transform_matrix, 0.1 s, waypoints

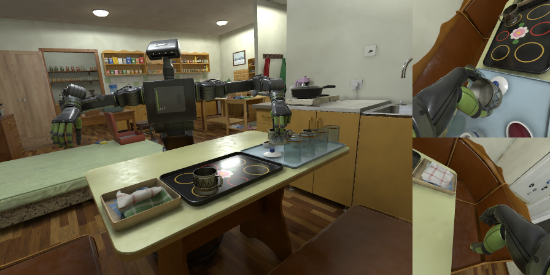R 529 -323 155, 14 0 -99, 99 8 14, 60, tips 15 10 125, 21 84 125, 4 85 126, -12 84 122, -28 87 109. L 412 490 105, 0 0 -100, -99 15 0, 69, tips 15 -6 124, 24 -89 125, 6 -90 125, -10 -42 56, -22 -42 51. Base. Camera 1335 141 328, -97 4 -23, 5 100 -7
right matrix: -0.078 0.987 0.142 0.529 0.997 0.079 -0.003 -0.323 -0.014 0.141 -0.990 0.155; gripper: 0.060; thumb: 0.015 0.010 0.125; index: 0.021 0.084 0.125; middle: 0.004 0.085 0.126; ring: -0.012 0.084 0.122; little: -0.028 0.087 0.109
left matrix: -0.151 -0.989 -0.004 0.412 -0.989 0.151 -0.004 0.490 0.005 0.003 -1.000 0.105; gripper: 0.069; thumb: 0.015 -0.006 0.124; index: 0.024 -0.089 0.125; middle: 0.006 -0.090 0.125; ring: -0.010 -0.042 0.056; little: -0.022 -0.042 0.051
base: 0.000 0.000 0.000

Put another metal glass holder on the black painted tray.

right matrix: -0.079 0.987 0.137 0.530 0.997 0.080 0.000 -0.324 -0.011 0.137 -0.991 0.154; thumb: 0.015 0.009 0.125
left matrix: -0.114 -0.993 -0.005 0.434 -0.993 0.114 -0.005 0.445 0.005 0.004 -1.000 0.106; gripper: 0.055; thumb: 0.016 -0.032 0.122; index: 0.023 -0.076 0.125; middle: 0.006 -0.078 0.124; ring: -0.010 -0.041 0.057; little: -0.021 -0.042 0.051
base: 0.000 0.000 -0.001
